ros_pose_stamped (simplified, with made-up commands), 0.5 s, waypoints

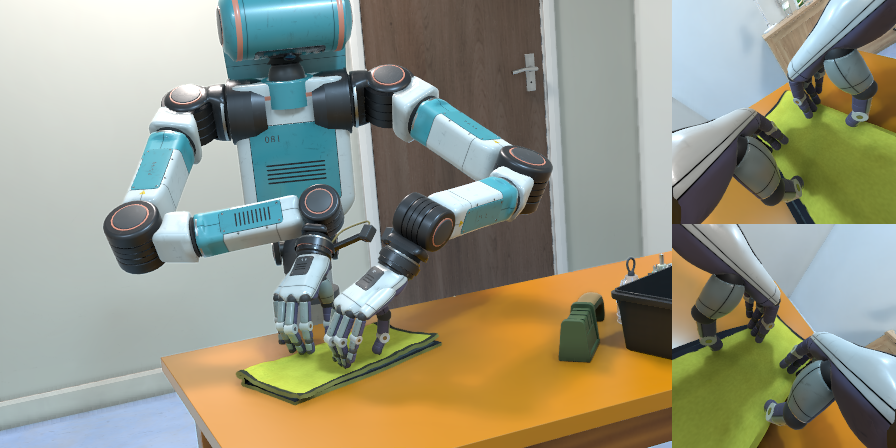R 489 16 30, 9 9 -99, 85 -53 3, 50, tips 15 15 122, 21 80 123, 4 80 122, -13 81 119, -28 82 106. L 558 77 30, -10 -8 -99, -42 91 -3, 50, tips 15 -15 122, 21 -80 123, 4 -80 123, -12 -81 120, -28 -82 106. Camera 1951 49 507, -98 1 -20, 3 99 -10
right_pose: {position: {x: 0.4892, y: 0.0161, z: 0.0303}, orientation: {x: -0.873, y: -0.483, z: -0.063, w: 0.015}}
right_gripper: {position: 0.0501}
right_thumb: {thumb_x: 0.0153, thumb_y: 0.0150, thumb_z: 0.1219}
right_index: {index_x: 0.0207, index_y: 0.0799, index_z: 0.1228}
right_middle: {middle_x: 0.0043, middle_y: 0.0801, middle_z: 0.1223}
right_ring: {ring_x: -0.0127, ring_y: 0.0807, ring_z: 0.1194}
right_little: {little_x: -0.0278, little_y: 0.0821, little_z: 0.1063}
left_pose: {position: {x: 0.5583, y: 0.0766, z: 0.0296}, orientation: {x: 0.215, y: -0.974, z: 0.030, w: 0.057}}
left_gripper: {position: 0.0502}
left_thumb: {thumb_x: 0.0151, thumb_y: -0.0149, thumb_z: 0.1217}
left_index: {index_x: 0.0209, index_y: -0.0801, index_z: 0.1230}
left_middle: {middle_x: 0.0040, middle_y: -0.0801, middle_z: 0.1227}
left_ring: {ring_x: -0.0123, ring_y: -0.0810, ring_z: 0.1199}
left_little: {little_x: -0.0277, little_y: -0.0822, little_z: 0.1063}

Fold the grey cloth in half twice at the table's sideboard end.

right_pose: {position: {x: 0.4896, y: 0.0166, z: 0.0187}, orientation: {x: -0.874, y: -0.482, z: -0.063, w: 0.016}}
right_gripper: {position: 0.0498}
right_thumb: {thumb_x: 0.0152, thumb_y: 0.0152, thumb_z: 0.1219}
right_ring: {ring_x: -0.0128, ring_y: 0.0809, ring_z: 0.1194}
right_little: {little_x: -0.0277, little_y: 0.0822, little_z: 0.1064}
left_pose: {position: {x: 0.5581, y: 0.0755, z: 0.0187}, orientation: {x: 0.217, y: -0.974, z: 0.031, w: 0.059}}
left_gripper: {position: 0.0503}
left_thumb: {thumb_x: 0.0150, thumb_y: -0.0148, thumb_z: 0.1217}
left_index: {index_x: 0.0208, index_y: -0.0801, index_z: 0.1225}
left_middle: {middle_x: 0.0041, middle_y: -0.0809, middle_z: 0.1228}
left_little: {little_x: -0.0280, little_y: -0.0822, little_z: 0.1065}
